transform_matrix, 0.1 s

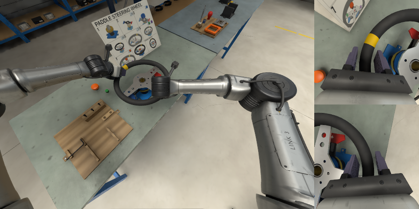R 569 -55 111, 61 -23 -76, -35 -94 0, 44. L 671 215 112, 61 -23 -76, -35 -94 0, 44. Base. Head 0 63. Camera 223 0 564, 45 0 -89, 0 -100 0
right matrix: 0.709 -0.354 0.610 0.569 -0.266 -0.935 -0.234 -0.055 0.653 0.004 -0.757 0.111; gripper: 0.044
left matrix: 0.709 -0.354 0.609 0.671 -0.269 -0.935 -0.231 0.215 0.652 0.000 -0.758 0.112; gripper: 0.044
base: 0.000 0.000 0.000
head: -0.001 1.099

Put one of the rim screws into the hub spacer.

right matrix: 0.710 -0.353 0.609 0.568 -0.265 -0.936 -0.234 -0.054 0.652 0.005 -0.758 0.110
left matrix: 0.710 -0.355 0.608 0.670 -0.269 -0.935 -0.232 0.215 0.651 0.001 -0.759 0.111
